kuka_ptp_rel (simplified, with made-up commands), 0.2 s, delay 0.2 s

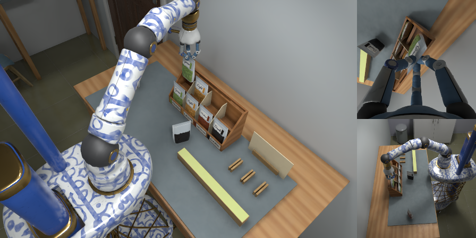R joints -18 45 2 57 -2 78 23, 617 187 296, 1 -2 -100, 100 -6 1, 0, tips 0 -9 147, 6 4 146, -6 4 146. Torso joints 565. Base. Camera -55 -486 1078, 41 45 -79, 74 -67 0

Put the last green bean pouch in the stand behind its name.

PTP_REL {A1 -0.03, A2 1.21, A3 -0.04, A4 2.03, A5 -0.02, A6 -3.04, A7 0.10}
